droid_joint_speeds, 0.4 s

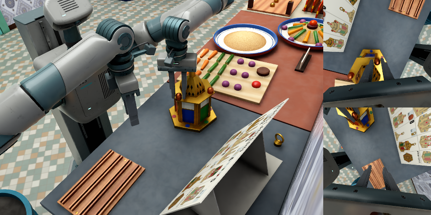R joints 124 29 -83 108 -54 102 23, 454 -99 240, 0 0 -100, 88 -47 0, 42. L joints 123 38 -93 123 -58 90 26, 434 142 150, 0 0 -100, -85 -53 0, 27. Torso joints 487. Base. Camera 939 -449 794, -53 52 -67, 75 66 -8

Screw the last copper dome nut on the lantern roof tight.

[0.00, 0.00, 0.00, 0.00, 0.00, 0.00, 0.00, 0.67, -0.27, 0.00, 0.34, 0.00, -0.07, 0.22, -1.80, 0.87, 0.001, 0.000, 0.000, 0.000]
